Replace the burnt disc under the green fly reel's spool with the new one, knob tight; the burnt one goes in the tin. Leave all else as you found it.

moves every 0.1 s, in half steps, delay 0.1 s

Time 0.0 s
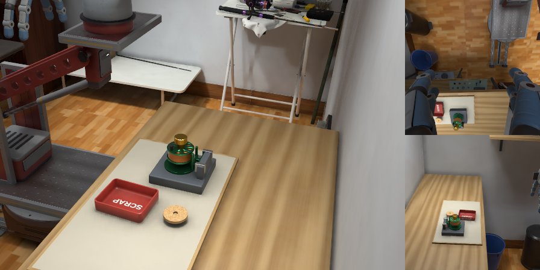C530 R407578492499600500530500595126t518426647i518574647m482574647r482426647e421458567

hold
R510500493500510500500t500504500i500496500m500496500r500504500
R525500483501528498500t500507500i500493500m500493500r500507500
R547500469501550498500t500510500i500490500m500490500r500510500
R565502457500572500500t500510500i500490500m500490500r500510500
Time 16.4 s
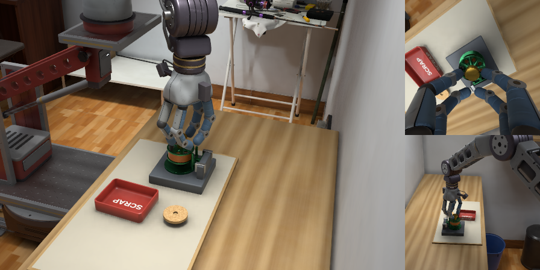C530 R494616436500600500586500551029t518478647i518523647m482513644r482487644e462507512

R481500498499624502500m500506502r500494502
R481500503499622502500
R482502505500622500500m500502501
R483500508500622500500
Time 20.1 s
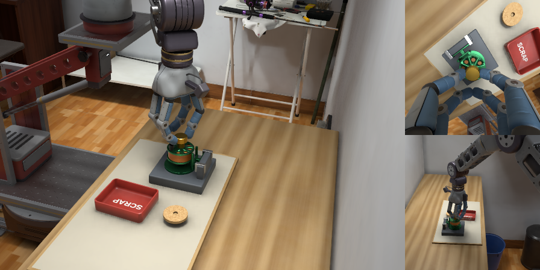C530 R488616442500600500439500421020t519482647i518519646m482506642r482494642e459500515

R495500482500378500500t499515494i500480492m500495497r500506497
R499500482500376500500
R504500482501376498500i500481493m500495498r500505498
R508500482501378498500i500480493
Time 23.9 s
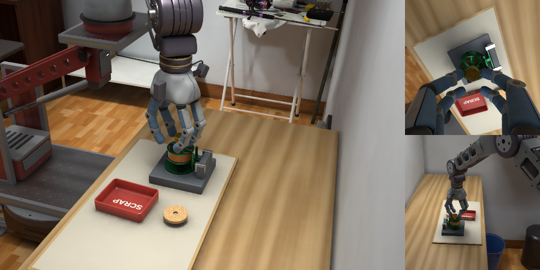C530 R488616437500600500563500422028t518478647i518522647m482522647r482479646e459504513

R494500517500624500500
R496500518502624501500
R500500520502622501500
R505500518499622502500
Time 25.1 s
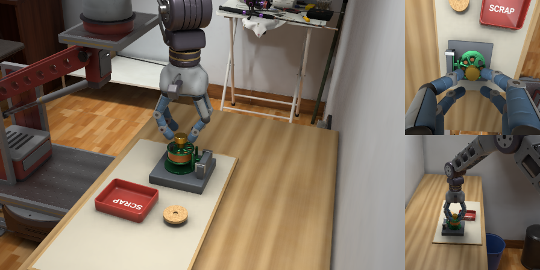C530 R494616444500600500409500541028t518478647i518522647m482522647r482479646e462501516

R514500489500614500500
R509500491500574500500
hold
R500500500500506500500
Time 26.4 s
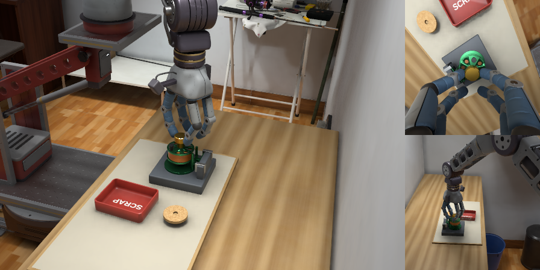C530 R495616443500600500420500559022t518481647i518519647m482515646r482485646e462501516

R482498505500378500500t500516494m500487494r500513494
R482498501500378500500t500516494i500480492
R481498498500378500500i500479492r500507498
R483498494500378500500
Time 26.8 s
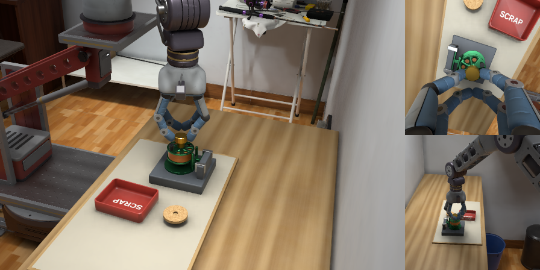C530 R491616444500600500401500487020t518482647i518519646m482506642r482494642e460500516

R485498489500376500500
R487498485500376500500
R490498482500378500500
R495498482500378500500
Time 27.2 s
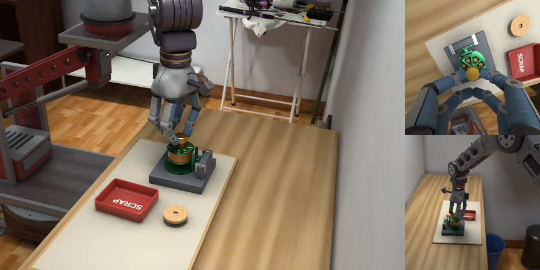C530 R488616442500600500448500415020t518482647i518519647m482506642r482494642e459500515

R499498482501378498500
R504498482501376498500
R508498482500376500500
R511498485500378500500
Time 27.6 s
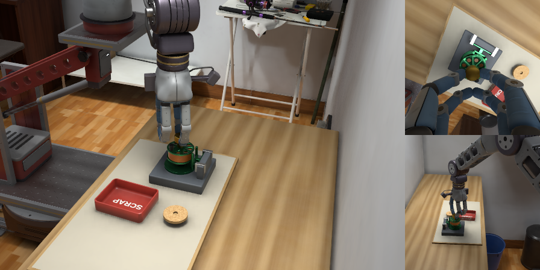C530 R488616438500600500543500410020t518482647i518519647m482506642r482494642e459504513

R515498487501378498500
R517498492501378498500
R518498495500376500500
R520498500500376500500
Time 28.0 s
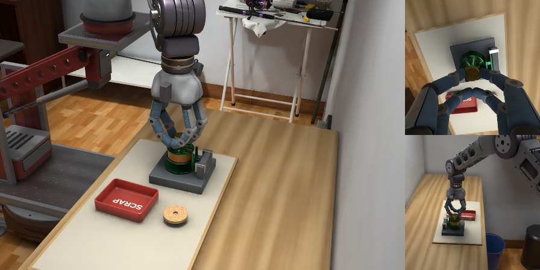C530 R491616435500600500597500476020t518482647i518519647m482506642r482494642e460506512

R518498504500378500500
R518498508501378498500
R517498512500378500500
R513498515500378500500
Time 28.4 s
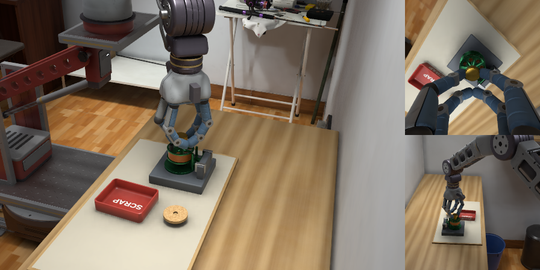C530 R495616436500600500580500561020t518482647i518519647m482506642r482494642e462506513

R510498518502376501500
R505498518502376501500t500515495i501481492m500495498r500505498
R503498519500386500500
R499498513500428500500
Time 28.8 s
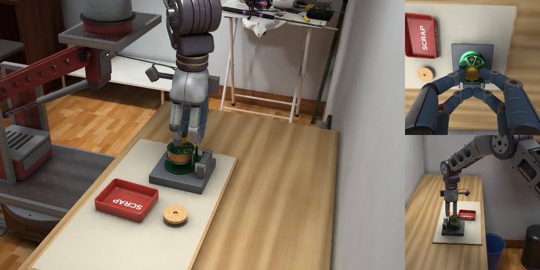C530 R496616439500600500503500600020t518482647i518518647m482506642r482494642e463504515

R500500504500472500500t500514494i501482492m500496498r500504498
Rt500512495i501484494m500498499r500502499
Rt500511496i501486495m500499500r500501500
Rt500508497i500489496m500499500r500501500
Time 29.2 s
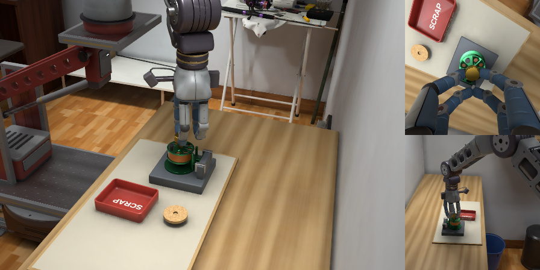C530 R496616440500600500482500598021t518482647i518519647m482507643r482493643e463504515

Rt500503499i500496499m500499500r500501500
R500498500502504501500t500499500i500500499m500500499r500500499
R500500500502512501500i500501500
R499500497500526500500m500501500r500499500
R498500490500562500500t500499500i500501500m500501500r500499500
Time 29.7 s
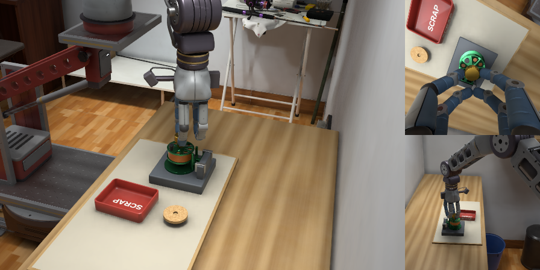C530 R496616440500600500491500600025t518480647i518520647m482508642r482493642e463504515

R498500486500598500500t500498499i500503500m500503500r500497500
R495500482500616500500t500496499i500504500m500504500r500496500
R492500483500620500500i500503500
R487500485500620500500t500499500i500501500m500505501r500495501
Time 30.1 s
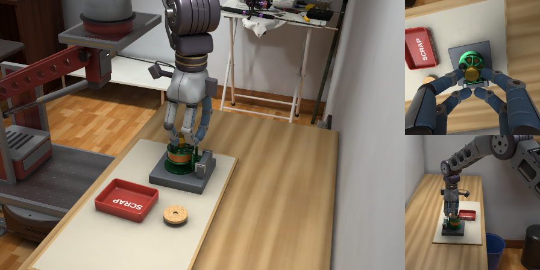C530 R496616437500600500554500584030t518477647i518523647m482510642r482490642e463506513

R484500491499620502500t500502500i500499500m500507503r500493503
R483500494499620502500i500498500m500508503r500492503
R484500497500620500500m500507503r500493503
R482500501500622500500r500495502
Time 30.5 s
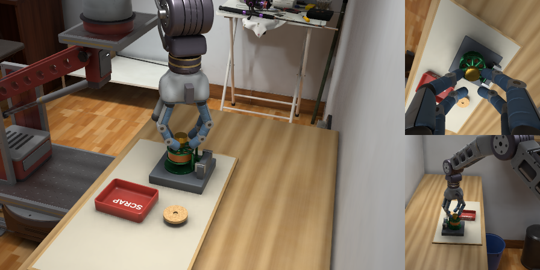C530 R492616435500600500600500502028t518478647i518522647m482519645r482482645e461506512

R483500503500622500500m500503501
R483500508500620500500
R484498510500620500500r500499500
R489500515499620502500
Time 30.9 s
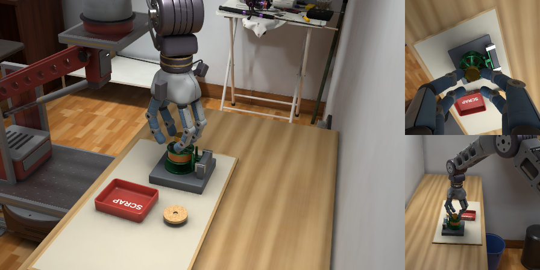C530 R489616436500600500573500432028t518478647i518522647m482521646r482479647e459505512

R493500516499620502500
R498500519500620500500
R499498517500614500500
R501500512500572500500
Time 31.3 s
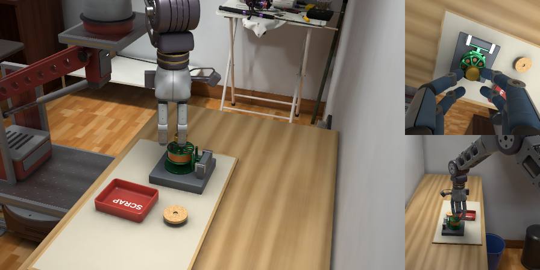C530 R488616440500600500486500401028t518478647i518522647m482521646r482479647e458501515

R500502504500528500500
hold
hold
Rt500502500i500498500m500499500r500502500
R499500497500496500500t500505500i500494500m500496500r500505500
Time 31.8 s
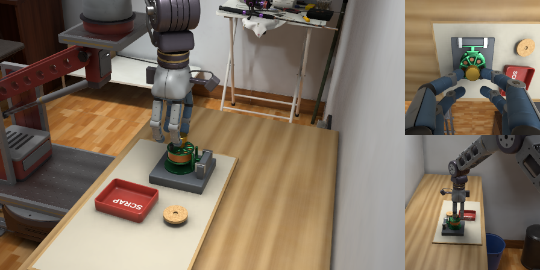C530 R488616441500600500474500403028t518478647i518522647m482521646r482479647e458501515

R500500496500488500500
R500500496500474500500t500501500i500499499m500496500r500504500
R500500491500438500500t500504499i500495498m500497499r500503499
R500500485500402500500t500509496i500487495m500490496r500510496
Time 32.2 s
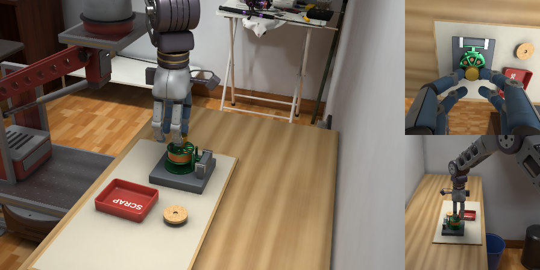C530 R488616440500600500483500401024t518480647i518520647m482518646r482483647e458501515

R504500482500384500500t500514494i500480492m500484493r500517492
R507500484500380500500t500515494i500479492m500485493r500516493
R511498485500380500500i500479492m500490496
R515498487500380500500r500507498
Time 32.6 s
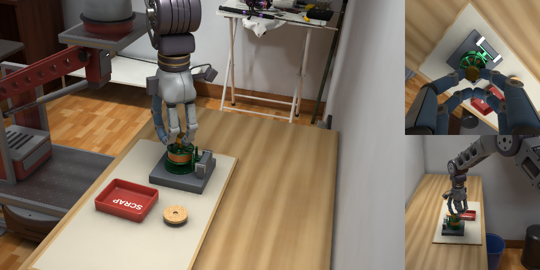C530 R488616437500600500556500417021t519482646i518518646m482507642r482495642e459504513

R517498492500378500500
R518498495500378500500
R518498499500380500500
R516498503501380498500
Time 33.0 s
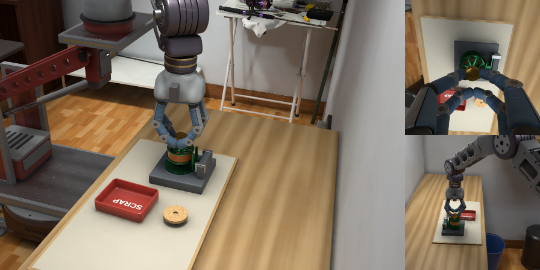C530 R492616435500600500600500491020t519481646i518518646m482507642r482495642e461506512

R516498507501380498500
R516500509500378500500
R512500512500378500500
R509500515500380500500
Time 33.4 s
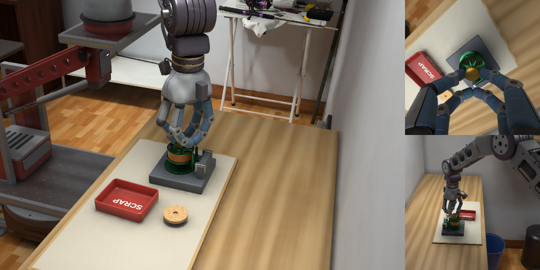C530 R495616436500600500563500578020t519482646i518518646m482507642r482495642e463506513

R505498518500380500500
R503498517500388500500
R500496511500428500500
R500494504500472500500
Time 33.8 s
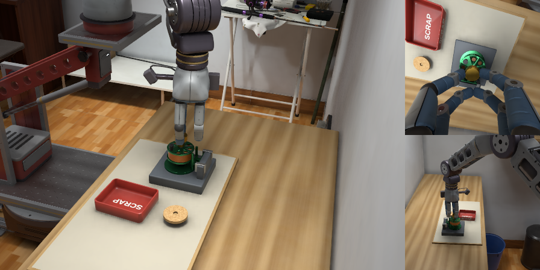C530 R496616440500600500494500600020t519482646i518518646m482507642r482495642e463504515

hold
R500498500
hold
hold
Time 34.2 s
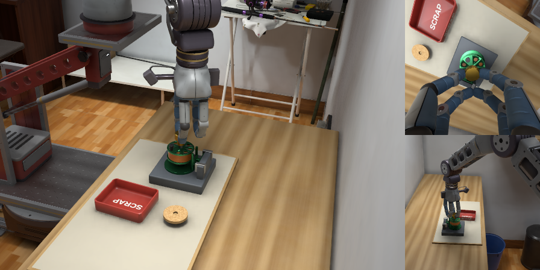C530 R496615440500600500482500598020t519482646i518518646m482507642r482495642e463503515

R500480500
R497462503500502500500
R488458512500518500500
R473472525500536500500
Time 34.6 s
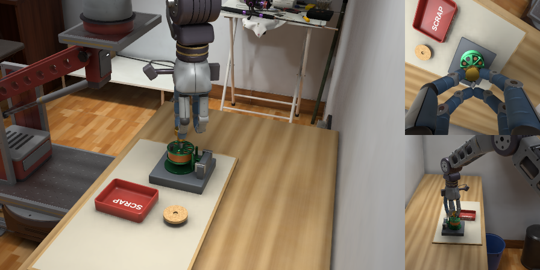C530 R496610440500600500484500599020t519482646i518518646m482507642r482495642e462499517

R454498543500562500500
R440528556500582500500
R439558558502586501500
R446576552502576501500
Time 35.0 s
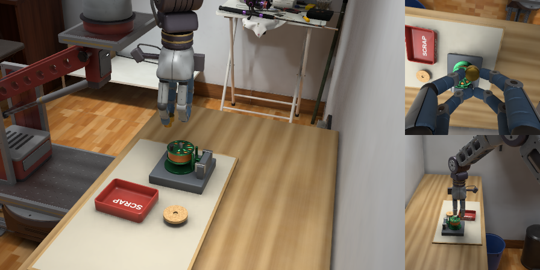C530 R486612450500600500531500595020t519482646i518518646m482507642r482495642e456492521

R459588538501556503500
R473586525499536502500
R488572512500518500500
R497550503
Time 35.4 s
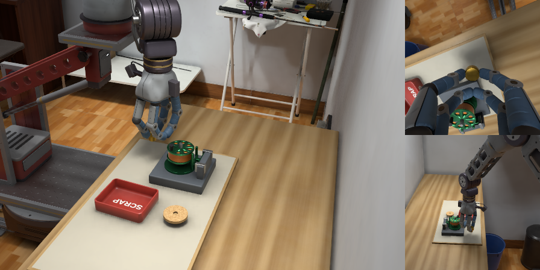C530 R478629457500600500563500578020t519482646i518518646m482507642r482495642e456497517

R500526500
hold
hold
hold
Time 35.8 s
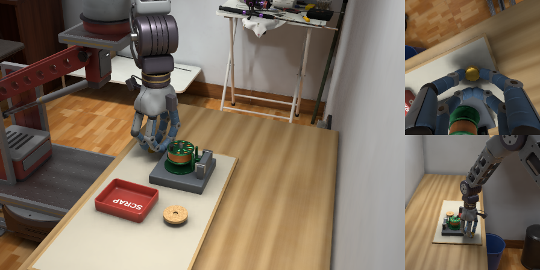C530 R478633457500600500564500577020t519482646i518518646m482506642r482495643e456498516

R500500500
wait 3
R500500500
hold
hold
Rm500494497
Rt500510496i500485495m500496498r500504497
R500504500t500503499i500496499m500500499r500500499
R500506500500502500500t500499500i500501500m500502500r500499500
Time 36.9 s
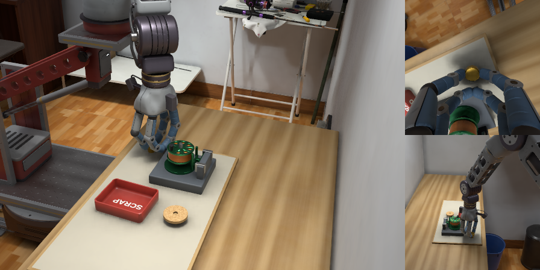C530 R478633457500600500564500577021t519482646i518518647m482506642r482494642e456498516

Rr500498501
Rt500499500m500503502
Rt500499500i500501500r500499500
R501502498t500497500i500503500m500506502r500497500
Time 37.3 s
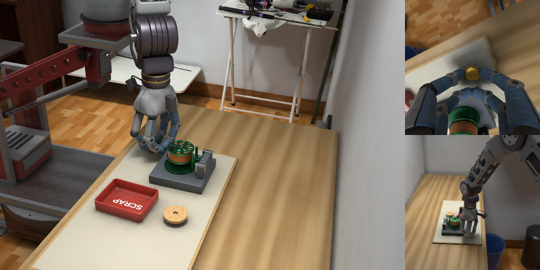C530 R478634457500600500564500576025t519480647i518520647m482507641r482492643e456499516

Rt500492500i500507500m500516504r500489502
R502498501t500490500i500509500m500525506r500482503
R502480501t500489500i500511500m500533506r500480503
R504460500t500489500i500511500m500540505r500481502
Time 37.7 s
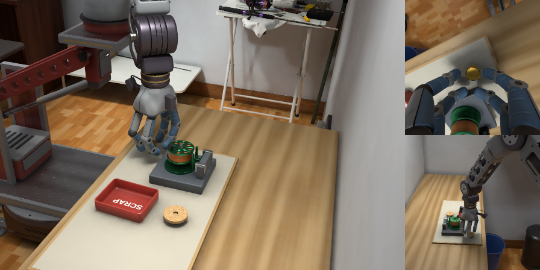C530 R478632457500600500565500576043t519469647i518529647m482521645r482477646e456498516

R507440494500494500500t500489500i500512500m500529501r500484501
R512428483500490500500t500492500m500508500r500488500
R522424471500480500500t500496500m500497500
R533428456500472500500t500499500m500494500r500496500
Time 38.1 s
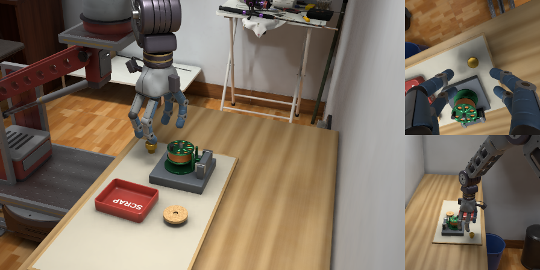C530 R481618454500600500558500581065t519459647i518540647m482545647r482461647e455492521

R543440445500466500500
R546460442500464500500m500498500
R541490448500468500500
R529512460500474500500
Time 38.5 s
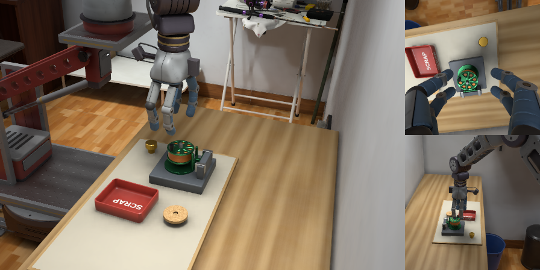C530 R489609443500600500537500593065t519459647i518540647m482542647r482459647e459497518

R518528475500484500500
R508530488
R503520497500498500500
hold
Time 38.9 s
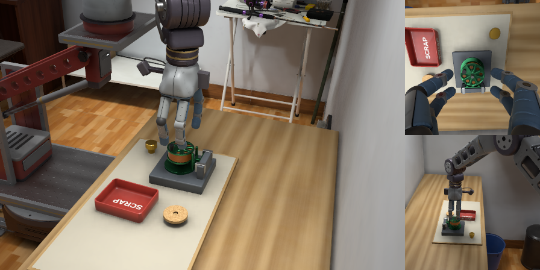C530 R492615439500600500530500595065t519459647i518540647m482541647r482459647e460502515

hold
hold
R500518500t500502500i500498500m500498500r500502500
R498536499t500505500i500495500m500495500r500505500
R500544500
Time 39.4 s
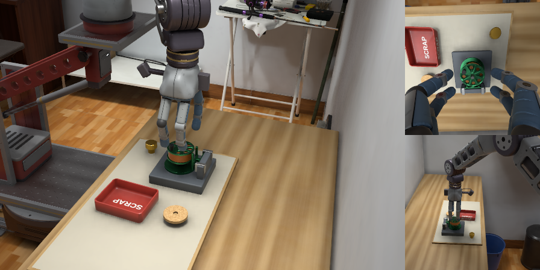C530 R492617439500600500530500595064t519460647i518540647m482541647r482460647e461504514

R500538500t500505500i500495500m500495500r500505500
R500530500t500505500i500495500m500495500r500505500
R500522500t500505500i500495500m500495500r500505500
R500512500t500505500i500495500m500495500r500505500
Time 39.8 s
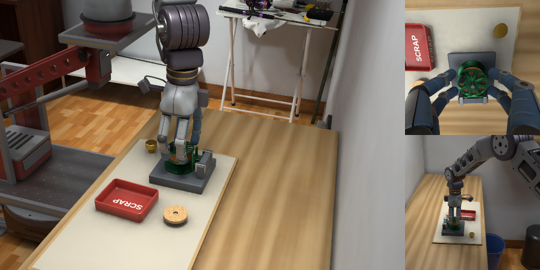C530 R492624439500600500530500595053t519465647i518535647m482536647r482465647e462507512

Rt500505500i500494500m500495500r500505500
Rt500505500i500494500m500495500r500505500
Rt500505500i500494500m500495500r500505500
Rt500505500i500494500m500495500r500505500
